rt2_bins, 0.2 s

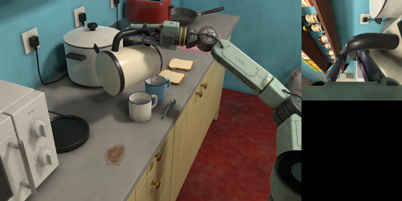R 797 -379 302, 95 29 5, 4 4 -100, 22. Camera 345 530 681, 33 -77 -54, -92 -40 2

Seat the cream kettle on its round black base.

0 131 133 126 122 131 128 254
